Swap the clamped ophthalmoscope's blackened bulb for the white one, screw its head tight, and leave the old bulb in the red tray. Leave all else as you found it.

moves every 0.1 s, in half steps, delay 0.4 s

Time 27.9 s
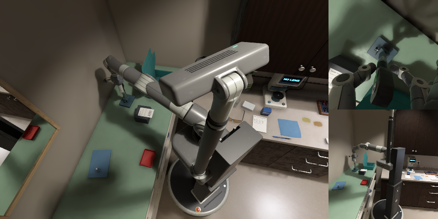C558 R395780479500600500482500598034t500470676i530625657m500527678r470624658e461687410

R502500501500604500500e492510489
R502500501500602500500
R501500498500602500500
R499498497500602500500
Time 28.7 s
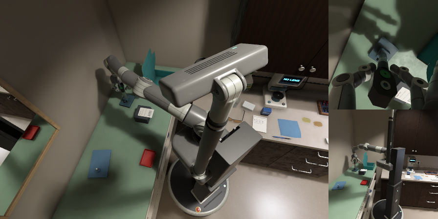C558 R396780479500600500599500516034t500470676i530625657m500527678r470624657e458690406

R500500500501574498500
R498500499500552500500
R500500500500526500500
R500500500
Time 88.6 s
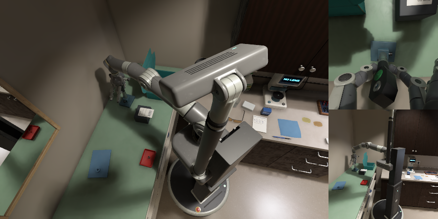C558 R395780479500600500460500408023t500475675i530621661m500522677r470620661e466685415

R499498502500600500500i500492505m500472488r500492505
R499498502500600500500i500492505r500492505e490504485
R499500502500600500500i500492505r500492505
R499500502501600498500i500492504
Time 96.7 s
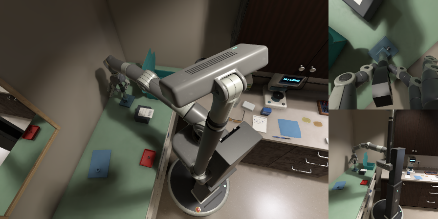C558 R395780479500600500402500480022t500476675i530606672m500521677r470606671e464686413

R501498503500600500500
R501498503500600500500
R501498503500600500500
R501498503500600500500
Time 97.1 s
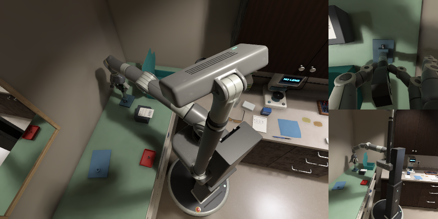C558 R395780479500600500411500545022t500475675i530605672m500521677r470600674e463687412

R501498503500600500500e489508483
R502498501501600498500
R500498500501600498500
R501498503502600501500
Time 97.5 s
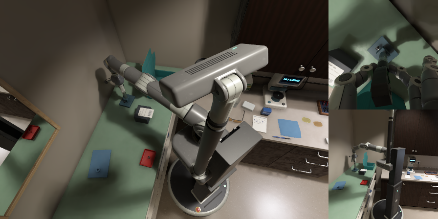C558 R396780479500600499476501597022t500475675i530605672m500521677r470599675e461688410

R502498501502600501500
R502498501500598500500
R501500503500598500500
R501500503500600500500
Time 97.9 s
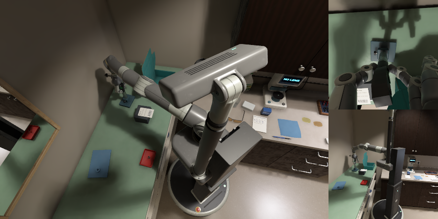C558 R396780479500600500551500586022t500475675i530605672m500521677r470599675e459689406

R502498501500600500500
R502498501500600500500
R502498501500600500500
R502498501501584498500
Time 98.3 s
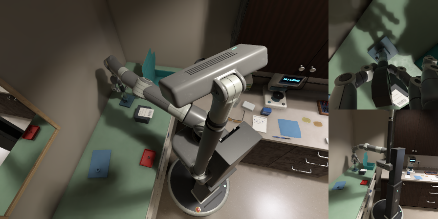C558 R396781479500600500593500536022t500475675i530605672m500521677r470599675e458690405

R502500501501562498500
R502498501500536500500
hold
hold
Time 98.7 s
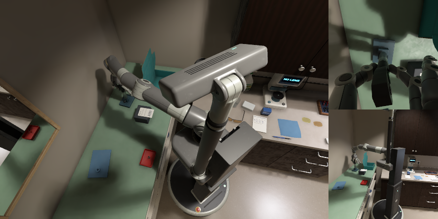C558 R396780479500600500592500461022t500475675i530605672m500521677r470599675e457691404

Rt500517494m500476490
R502498501500496500500t500507498i500501499m500490497
R502498501500492500500t500499500i500501500m500501500
R502500501500488500500t500498500m500502500
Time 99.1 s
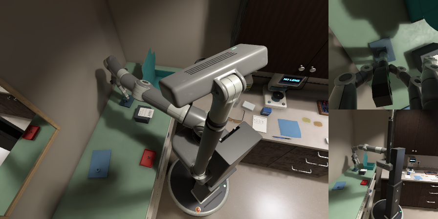C558 R396781479500600500576500435022t500475675i530605672m500521677r470599675e456693403

R502500501500474500500t500497500i500502499m500503500
R502500501500456500500t500497500
R500500500500432500500i500501500m500503500r500502499
R500500500500412500500i500501499
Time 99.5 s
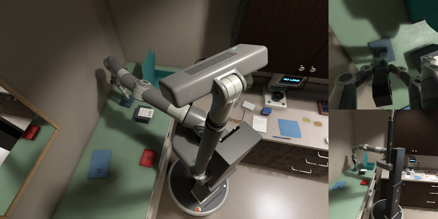C558 R396780479500600500579500438025t500474676i530604673m500523678r470599675e457692404

R500500500500404500500i500502499r500503498
R500500500500404500500i500508495r500513492
R500498500499404502500i500515490m500501500r500518488
R500498500499404502500r500515490
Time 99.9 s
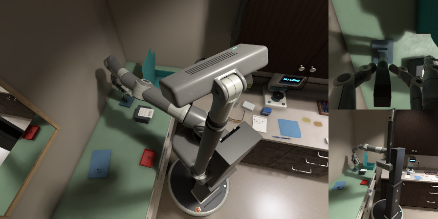C558 R396780479500600500594500467030t500471676i530606672m500525678r470599675e457692404

R499500502500402500500r500512491
R499500502500404500500i500505496r500508493
R500500500500404500500i500505496r500506495
R500498500500404500500i500505496e503498504
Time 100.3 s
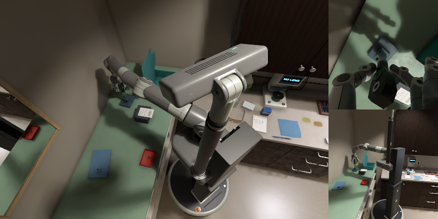C558 R396780479500600500592500539033t500471676i530611668m500527678r470610669e458689406

R500498500500404500500i500505495r500502498
R498500499500404500500
R500500500500404500500i500504496
R500500500500404500500r500501499
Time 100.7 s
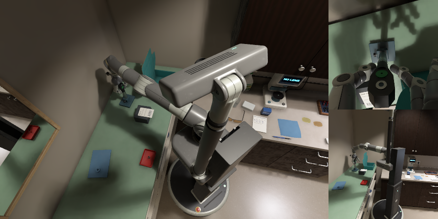C558 R396780479500600500532500595033t500471676i530620661m500527678r470623658e460688408

R500500500500404500500i500505496
R500498500500408500500i500505496
R500498500500424500500
R500500500500446500500
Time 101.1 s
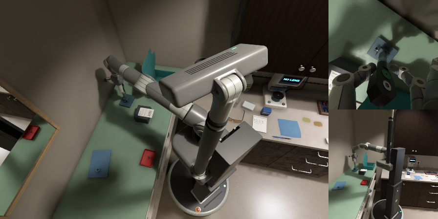C558 R395780479500600500468500595033t500471676i530620661m500527678r470624658e461687409

R500500500501472498500
hold
R501500498500500500500
hold
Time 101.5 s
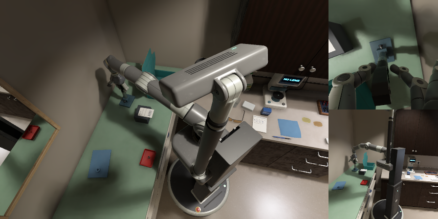C558 R395780479499600500413500549033t500471676i530624658m500527678r470624657e463686411

hold
R500500500500502500500t500504500m500496500
R500500500500504500500t500505500m500495500
R500500500500506500500
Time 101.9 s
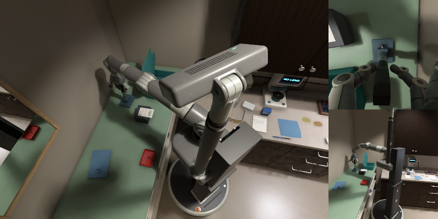C558 R395780479500600500409500542033t500471676i530623658m500527678r470624657e463686411

R500500500500506500500t500499500m500495500
R500500500500506500500t500504499i500501499m500495499
R500500500500510500500t500512496i500498502m500484494r500495504
R500500500500528500500t500520493i500494505m500475489r500493506
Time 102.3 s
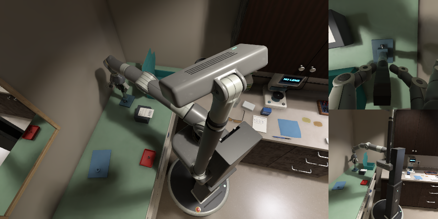C558 R395780479500600500410500544029t500472676i530623658m500525678r470624657e463686411

R500500500500548500500t500521492i500491507m500472487r500492506
R499498502500570500500t500521492i500491507m500471487r500492506
R499498502500588500500i500493505r500492506
R499498502500598500500i500497502r500492505
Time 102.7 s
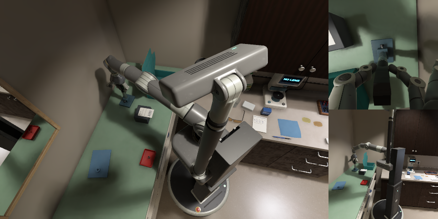C558 R395781479500600500414500551024t500474676i530622659m500521678r470622659e462687411

R500498500500600500500m500472488r500492505
R500498500502600501500i500501499r500492505
R499498502502602501500r500492505
R499498502500602500500r500492505e492512486
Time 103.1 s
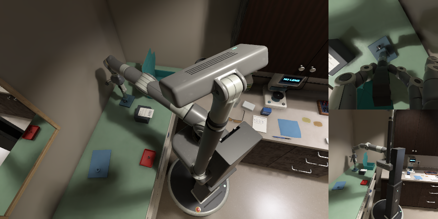C558 R396781479500600500457500590022t500475676i530608670m500520677r470613666e461688410

R499498502500604500500r500491504
R499498502500604500500
R501498503502604501500
R501498503502602501500
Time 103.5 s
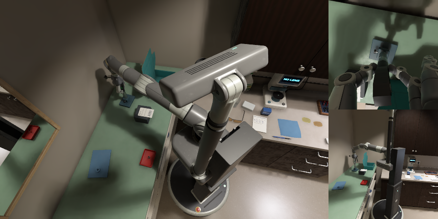C558 R396781479500600500532500595022t500475676i530604673m500521677r470603672e460689408

R501498503500598500500
R501498503500584500500
R501498503500566500500i500505497r500499501
R501498503500552500500
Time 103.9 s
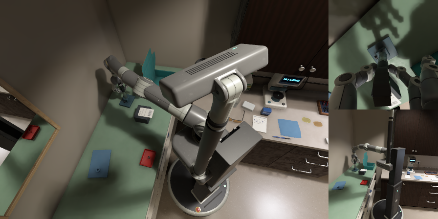C558 R396781479500600500590500543022t500475676i530603673m500521677r470595675e458690405

R501498503500542500500
R501498503502540501500
R501498503502540501500
R501498503500542500500
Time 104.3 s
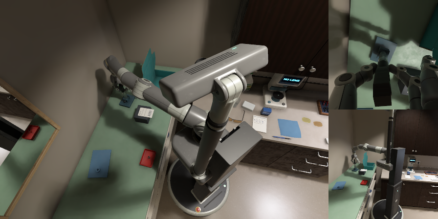C558 R396781479500600500599500489022t500475675i530603673m500521678r470595675e457691404

R501498503500540500500
R502498501500528500500
hold
R502500501500504500500
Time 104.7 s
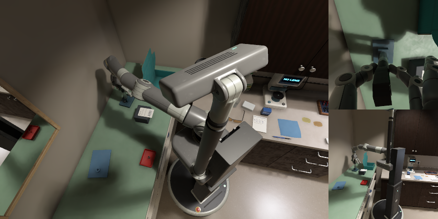C558 R396781479500600500591500459022t500475675i530608670m500521678r470594676e457691403

hold
Rt500517493m500474488
R502498501500502500500t500508498m500488496
R502498501500504500500t500499500m500500501
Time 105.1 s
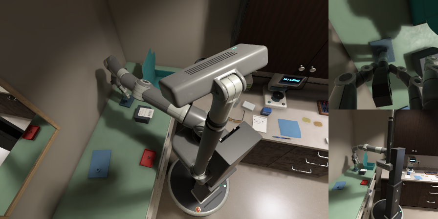C558 R396781479500600500581500441022t500476675i530608670m500521678r470594676e457692403

R502498501t500498500m500502500
R500496500t500497500m500503500
R500494500500502500500t500497499m500503499
R500494500t500491500i500506496m500510500r500511494
R500490500t500483500i500511491m500517500r500517491
R500486500t500476500m500524500r500517491
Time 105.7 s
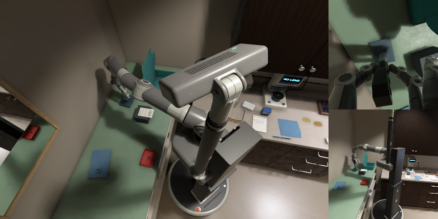C558 R396780479500600500580500440026t500474676i530608670m500523679r470594676e457692404

R500480500t500476500i500506495m500524500r500516490
R501476498t500483500i500506495r500514489
R500466500i500513489r500511491
R500458500r500507494
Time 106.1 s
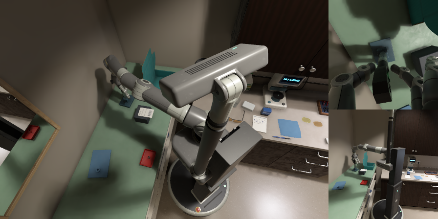C558 R396778479500600500579500439049t500463676i530612667m500535678r470606670e457691403

R502460501r500504497
R502468501i500505496
R500460500i500504496
R500442500i500502498
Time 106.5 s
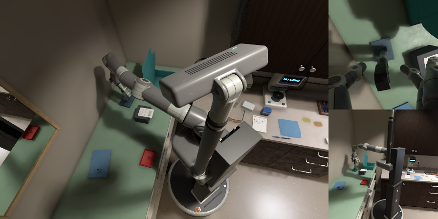C558 R396772479500600500579500439088t500444676i530617663m500555678r470622659e457687403

R503424495502496501500
R509418489503490504500
R512430479506480506500e494428442
R516456472510472508500
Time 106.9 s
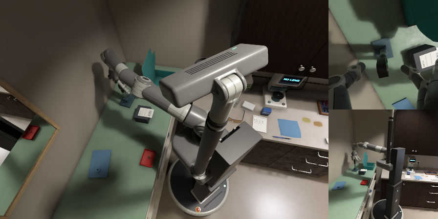C558 R396763479500600500579500439089t500443676i530624657m500555678r470625657e458682403

R517470469511468509500
R521472466513466510500
R527470460517460510500
R531470453522454510500
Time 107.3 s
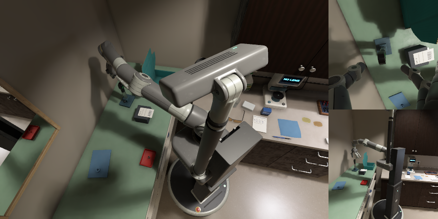C558 R397749477497600503584504446089t500443676i530625657m500555678r470625657e457671395

R531472448525452509500
R534472448526452510500
R529476456524460506500
R521484470517472503500
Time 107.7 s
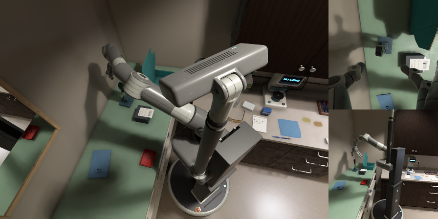C558 R401742470487598511595516472089t500443676i530625657m500555678r470625657e459652378

R508494486507486499500
R502500497501496498500
R500500500
hold
